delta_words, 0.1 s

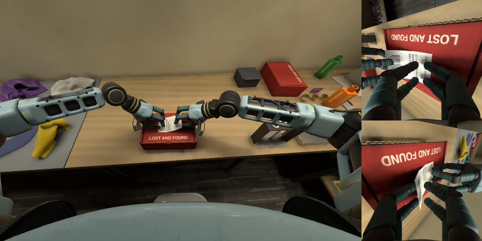R -6 465 315, -72 67 18, -68 -73 1, 9, tips 18 -13 130, 19 12 130, -19 12 130, -19 -11 130. L -91 484 313, 57 82 3, -82 57 -3, 9, tips 19 11 130, 19 -14 131, -19 -14 131, -19 10 129. Base. Head -1 56. Camera 584, 0 83 56, 100 0 0

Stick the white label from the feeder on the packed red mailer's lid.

R right 0 tipaway 0 open 37t500476500i500516500m500516500r500475500 L down 3 tipaway 0 open 5t500506502i500499501m500500500r500508503 B500500500
